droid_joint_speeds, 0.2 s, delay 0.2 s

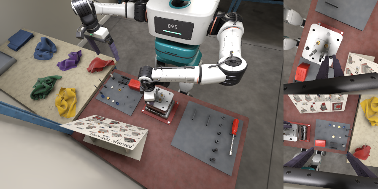R joints 114 59 -81 108 -68 114 -125, 383 -286 358, 0 0 -100, 0 -100 0, 128. L joints 99 13 -99 86 99 -84 12, 465 15 173, 0 0 -100, 87 50 0, 15. Torso joints 379. Base. Camera 724 209 866, -35 -34 -88, -47 87 -15

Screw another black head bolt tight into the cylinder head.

[0.01, 0.00, 0.00, 0.00, 0.01, 0.01, 0.00, 0.00, 0.11, -0.02, -0.18, 0.01, 0.12, 0.14, 2.19, 0.88, -0.003, 0.000, 0.000, 0.00]
